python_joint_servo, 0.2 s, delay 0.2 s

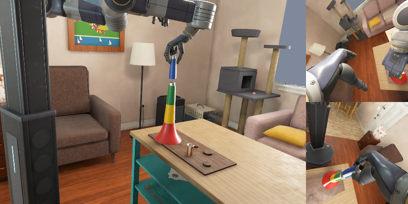R joints 31 85 -82 53 118 -97 -93, 534 -162 1193, 0 0 -100, -47 88 0, 21, tips 15 30 124, 24 66 125, 6 66 125, -10 42 56, -22 41 51. L joints -55 86 39 69 -61 -98 0, 564 -43 1380, 0 0 -100, -100 0 0, 96, tips 15 12 123, 21 -106 124, 4 -106 125, -13 -107 122, -28 -104 102. Torso joints 789. Camera -451 -765 1272, 78 57 -25, 60 -80 6
right.servo_j([0.542, 1.489, -1.435, 0.931, 2.065, -1.687, -1.626])
right.gripper.move(0.021)
right.move_thumb(0.015, 0.030, 0.124)
right.move_index(0.024, 0.066, 0.125)
right.move_middle(0.006, 0.066, 0.125)
right.move_ring(-0.010, 0.042, 0.056)
right.move_little(-0.022, 0.041, 0.051)
left.servo_j([-0.966, 1.498, 0.676, 1.207, -1.070, -1.702, 0.002])
left.gripper.move(0.096)
left.move_thumb(0.015, 0.012, 0.123)
left.move_index(0.021, -0.106, 0.124)
left.move_middle(0.004, -0.106, 0.125)
left.move_ring(-0.013, -0.107, 0.122)
left.move_little(-0.028, -0.104, 0.102)
torso.move(0.789)

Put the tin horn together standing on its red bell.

right.servo_j([0.516, 1.458, -1.437, 0.864, 2.053, -1.712, -1.701])
right.gripper.move(0.007)
right.move_thumb(0.019, 0.060, 0.111)
right.move_index(0.022, 0.050, 0.120)
right.move_middle(0.006, 0.051, 0.119)
right.move_little(-0.021, 0.041, 0.051)
